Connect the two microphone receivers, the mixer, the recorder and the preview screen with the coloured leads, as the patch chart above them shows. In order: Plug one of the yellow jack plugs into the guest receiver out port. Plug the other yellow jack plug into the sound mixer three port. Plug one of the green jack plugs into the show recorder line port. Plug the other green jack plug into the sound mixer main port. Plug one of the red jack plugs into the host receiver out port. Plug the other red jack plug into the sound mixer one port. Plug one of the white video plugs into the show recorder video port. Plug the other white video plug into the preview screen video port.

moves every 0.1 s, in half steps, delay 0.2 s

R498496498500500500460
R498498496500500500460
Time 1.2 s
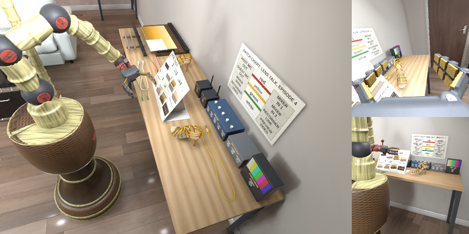C549 R477679449561507421421514440132e388596453

R498498494500502502460
R497502486502504506500
R499504478505508510460
R500510464505514516460
R499516452507522524460
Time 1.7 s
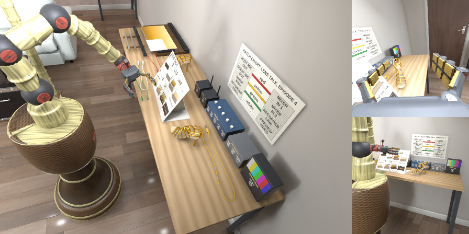C549 R477679448560508421420513441123e388595452

R499526442514526533460
R497532434520530541460
R492536432526532545460
R491538436532534544460
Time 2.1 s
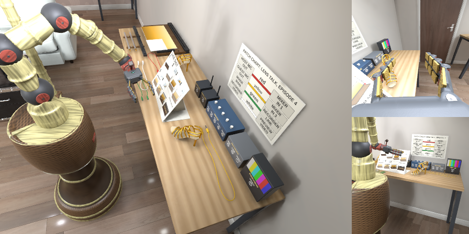C549 R477684438543525413410500455082e393592448

R493538446540532542460
R496534456546528540467
R502530468550522533500
R509526476552520527500
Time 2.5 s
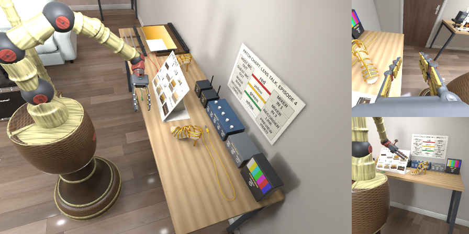C549 R476692426514551415406481473050e398589443

R519518483553518521500
R531510486555516513500
R543502486554512505500
R553492485554510497500
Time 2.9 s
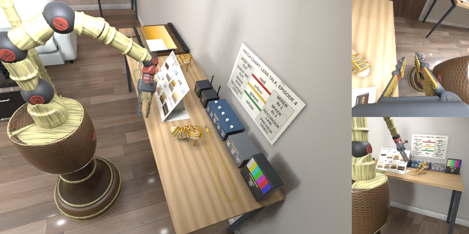C549 R478698421489579439407470478026e403586434

R559484481550510491500
R565476477545508486500
R563474475537506482500
R557474473529506482500
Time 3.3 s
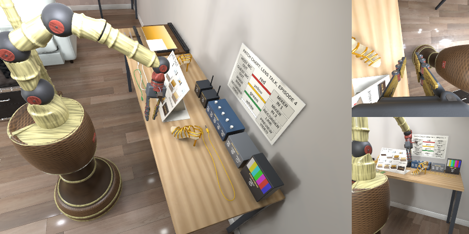C549 R491697417486596477405481475026e407583422

R543478476521506485500
R529480480513504487500
R517486487508502492500
R508490494504500496500
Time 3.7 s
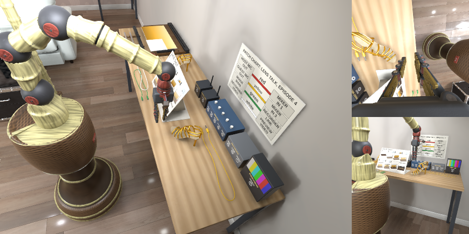C549 R502693412497600497403496477026e407583416

R502496498502500498500
hold
hold
hold
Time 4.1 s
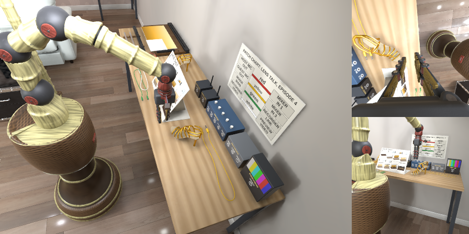C549 R504691411500600500403500477026e407583415

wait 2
R496494498
Re500510500
R496494498
hold
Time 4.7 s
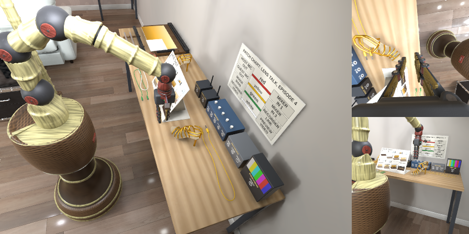C549 R504691411500600500403500477026e407582415

hold
hold
B503501500
B508502500
B513503500
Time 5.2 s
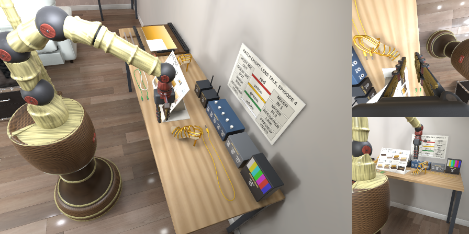C549 R503691411500600500403500477026e407583416

B518504500
B523505500
B527507500
B531508500
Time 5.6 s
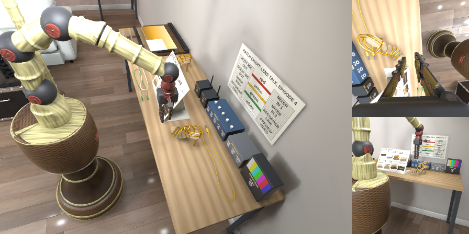C549 R509691413500600500403500477026e414583418

B535508500
B538508500
B539509500
B541510501
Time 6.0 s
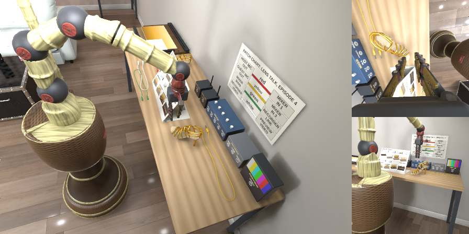C549 R520691417500600500403500477026e424583421

B542510501
B542510500
B540510500
B539509500
